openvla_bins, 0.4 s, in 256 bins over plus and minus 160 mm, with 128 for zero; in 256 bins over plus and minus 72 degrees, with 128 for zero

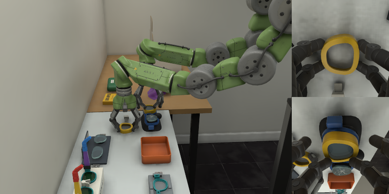R 16 38 1174, 5 100 -3, 100 -4 6, 82, tips 18 -49 147, 18 49 147, -18 21 146, -18 -22 147. L -82 123 1093, 2 91 41, -100 4 -6, 43, tips 19 30 145, 18 -29 146, -18 -30 146, -18 31 146. Base. Camera 568, -2 -91 -40

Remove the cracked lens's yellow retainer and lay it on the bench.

128 128 128 128 128 128 166 128 128 128 128 128 128 128 128 129 128 128 129 128 128 128 128 128 128 99 128 139 131 128 112 133 128 113 133 128 145 133 128 128 128
